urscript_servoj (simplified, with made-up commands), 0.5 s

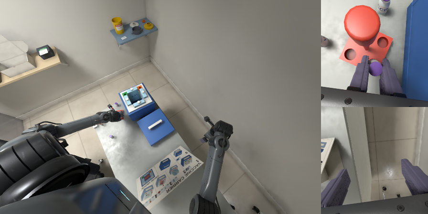R joints 17 -5 -13 79 3 -95 115, 521 -121 220, 1 3 -100, 97 -24 1, 94. L joints -23 48 -17 85 -12 -47 -71, 276 539 69, 20 37 -91, 88 -48 0, 23. Torso joints 671. Base. Camera 208 37 1002, 34 26 -91, 61 -80 0
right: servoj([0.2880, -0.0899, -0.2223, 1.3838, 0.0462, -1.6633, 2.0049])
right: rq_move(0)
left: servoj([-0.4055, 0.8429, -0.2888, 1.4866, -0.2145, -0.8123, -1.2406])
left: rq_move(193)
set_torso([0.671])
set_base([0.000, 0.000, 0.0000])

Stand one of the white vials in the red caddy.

left: servoj([-0.3911, 0.8297, -0.3111, 1.4559, -0.1806, -0.7918, -1.2516])
left: rq_move(209)
